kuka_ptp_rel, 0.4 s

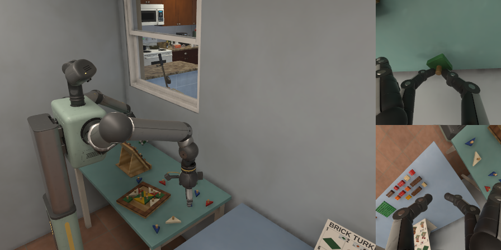R joints 24 124 -36 123 -66 21 50, 298 -541 345, 0 -1 -100, 50 87 -1, 24, tips 0 -21 145, 23 103 129, 0 20 147, -23 103 129. L joints 81 54 -123 53 -30 22 5, 633 548 80, 34 -13 -93, 18 98 -8, 10, tips 0 15 145, 23 -98 134, 0 -13 147, -23 -94 136. Torso joints 817. Base. Camera -247 -1268 1091, 54 73 -41, 80 -59 1

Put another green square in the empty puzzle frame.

R: PTP_REL {A1 0.00, A2 0.01, A3 0.07, A4 0.03, A5 -0.05, A6 0.02, A7 0.04}
R: GRIP(24.2)
L: PTP_REL {A1 4.77, A2 -1.13, A3 -0.97, A4 15.41, A5 -1.44, A6 -9.18, A7 1.79}
L: GRIP(0.0)
